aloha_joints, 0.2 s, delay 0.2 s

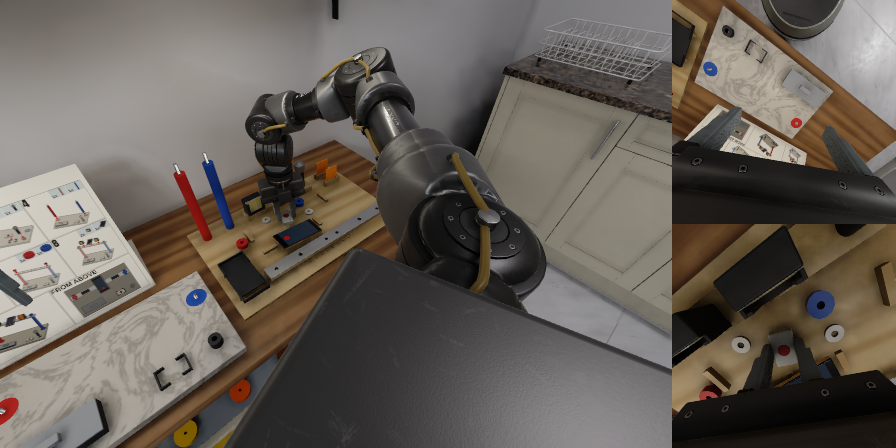R joints 95 59 -120 78 -66 8 -30, 500 -553 27, -1 0 -100, -65 -76 1, 30. L joints 117 -4 -101 76 -85 29 169, 528 -7 285, 0 0 -100, 0 100 0, 110. Torso joints 676. Base. Head -62 45. Camera 88 -72 613, 33 -62 -71, -88 -47 0
[2.039, -0.066, -1.761, 1.326, -1.477, 0.506, 2.942, 1.00, 1.660, 1.038, -2.098, 1.363, -1.147, 0.137, -0.523, 0.27, 0.676, 0.000, 0.000, 0.000, -1.086, 0.791]

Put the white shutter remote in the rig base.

[2.039, -0.065, -1.759, 1.329, -1.476, 0.505, 2.944, 1.00, 1.691, 1.045, -2.096, 1.383, -1.176, 0.139, -0.514, 0.21, 0.676, 0.000, 0.000, 0.000, -1.085, 0.791]
